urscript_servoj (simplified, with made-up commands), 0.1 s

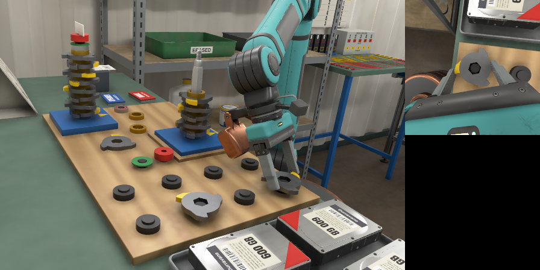R joints -48 2 106 28 66 96, 411 536 901, -24 38 -89, 85 52 0, 81. Camera 833 1107 1255, -35 -86 -38, -93 35 8
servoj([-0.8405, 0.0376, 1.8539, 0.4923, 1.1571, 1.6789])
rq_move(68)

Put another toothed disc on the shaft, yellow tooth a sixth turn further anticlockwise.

servoj([-0.8368, 0.0174, 1.8178, 0.4821, 1.1945, 1.7262])
rq_move(101)
